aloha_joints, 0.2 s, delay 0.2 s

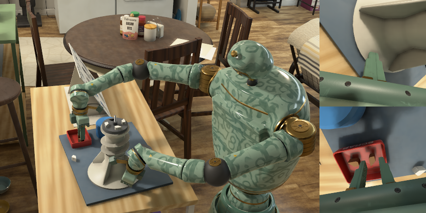R joints 101 54 -105 56 -109 90 -18, 586 -504 58, 0 -1 -100, 13 99 -1, 27. L joints 89 -5 -94 59 111 -67 32, 541 -155 37, 0 -44 -90, -74 -61 30, 0. Torso joints 232. Base. Camera 1144 952 1126, -48 -72 -51, -85 53 5
[1.558, -0.091, -1.645, 1.033, 1.932, -1.166, 0.558, 0.00, 1.759, 0.941, -1.838, 0.975, -1.896, 1.570, -0.314, 0.24, 0.232, 0.000, 0.000, 0.000]

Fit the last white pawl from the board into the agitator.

[1.557, -0.092, -1.645, 1.031, 1.933, -1.166, 0.556, 0.00, 1.918, 0.914, -1.900, 0.994, -1.916, 1.717, -0.942, 0.24, 0.232, 0.000, 0.000, 0.000]
